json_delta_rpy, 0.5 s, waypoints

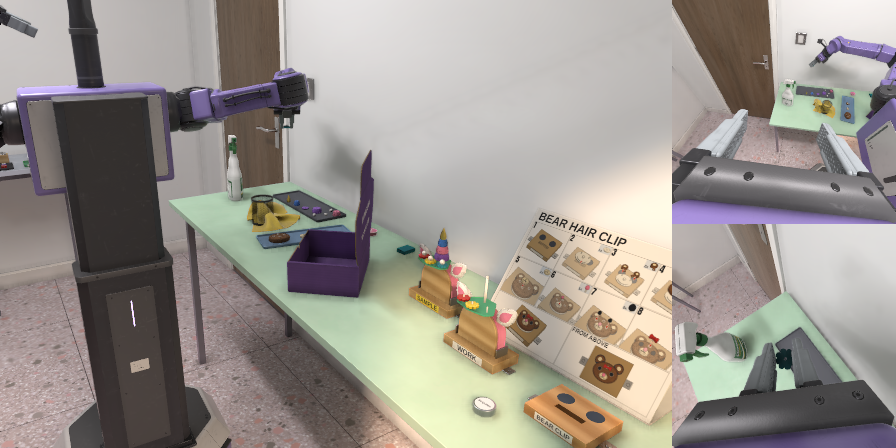R 379 -682 306, 57 -23 -79, -38 -93 -1, 24. L 438 110 637, 17 -87 -47, -98 -12 -15, 94. Base. Camera -1492 149 647, 82 -46 -34, -49 -87 0

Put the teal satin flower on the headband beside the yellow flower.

{"right": {"position": {"x": -26.4, "y": 2.4, "z": 87.9}, "rotation": {"roll": 0.1, "pitch": -0.2, "yaw": -2.9}}, "left": {"position": {"x": 0.1, "y": 0.1, "z": 0.1}}, "base": {"forward": -0.1, "left": 0.0, "turn_left": 0.0}}
